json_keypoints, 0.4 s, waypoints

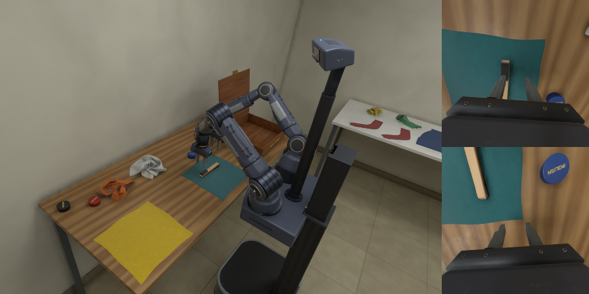R 556 -152 76, 0 0 -100, 100 -1 0, 43. L 509 51 77, -1 0 -100, 100 -1 -1, 40. Base. Camera -204 1045 1006, 43 -72 -55, -82 -57 11
{"right": {"points": [556.7, -152.8, 196.1, 524.8, -152.1, 76.2, 587.9, -152.8, 76.0]}, "left": {"points": [510.1, 50.9, 197.4, 539.2, 50.6, 77.2, 479.0, 50.9, 77.7]}, "base": [0.0, 0.0, 0.000]}

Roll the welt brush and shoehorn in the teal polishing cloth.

{"right": {"points": [553.3, -134.8, 175.6, 524.3, -134.0, 55.7, 581.8, -134.8, 55.5]}, "left": {"points": [548.8, 112.0, 177.8, 575.5, 111.8, 57.6, 520.2, 112.1, 58.0]}, "base": [-0.1, -0.1, 0.000]}
